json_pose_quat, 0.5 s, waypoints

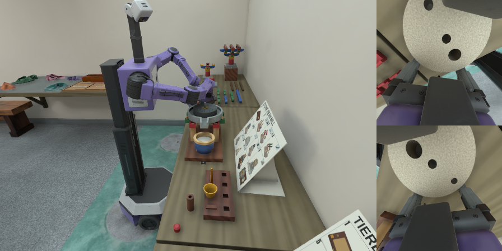R 483 134 815, -3 3 -100, 79 61 0, 94. L 402 239 814, 2 -3 -100, -79 -62 0, 94. Base. Camera 325 -1219 1434, 1 88 -47, 100 -3 -4
{"right": {"position": [0.483, 0.134, 0.815], "rotation": [0.018, -0.441, -0.898, -0.008], "gripper": 0.094}, "left": {"position": [0.402, 0.239, 0.814], "rotation": [0.008, 0.899, -0.438, 0.015], "gripper": 0.094}, "base": [0.000, 0.000, 0.000]}

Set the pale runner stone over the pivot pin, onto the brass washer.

{"right": {"position": [0.471, 0.146, 0.817], "rotation": [0.039, -0.440, -0.897, -0.016]}, "left": {"position": [0.408, 0.232, 0.817], "rotation": [0.011, 0.899, -0.438, 0.022]}, "base": [0.001, 0.000, 0.001]}
